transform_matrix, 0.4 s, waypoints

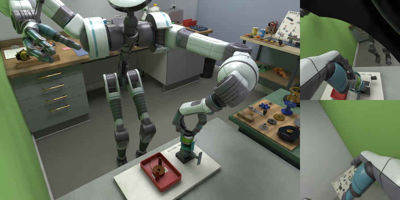R 595 -349 517, 57 73 -38, 82 -54 19, 119, tips 21 -14 152, 30 130 154, 6 130 155. L 727 48 172, 0 -2 -100, 70 71 -2, 22, tips 27 -38 152, 33 -81 154, 8 -81 153. Base. Camera 1271 -335 735, -78 31 -54, 37 93 0
right matrix: 0.073 0.818 0.570 0.595 0.422 -0.543 0.726 -0.349 0.904 0.188 -0.385 0.517; gripper: 0.119; thumb: 0.021 -0.014 0.152; index: 0.030 0.130 0.154; middle: 0.006 0.130 0.155
left matrix: -0.712 0.702 -0.003 0.727 0.702 0.712 -0.019 0.048 -0.011 -0.016 -1.000 0.172; gripper: 0.022; thumb: 0.027 -0.038 0.152; index: 0.033 -0.081 0.154; middle: 0.008 -0.081 0.153
base: 0.000 0.000 0.000

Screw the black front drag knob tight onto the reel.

right matrix: 0.072 0.819 0.570 0.595 0.421 -0.543 0.727 -0.349 0.904 0.188 -0.384 0.518
left matrix: -0.728 0.686 -0.001 0.727 0.685 0.728 -0.023 0.048 -0.015 -0.017 -1.000 0.172; gripper: 0.007; thumb: 0.016 -0.055 0.147; index: 0.032 -0.071 0.151; middle: 0.009 -0.076 0.151
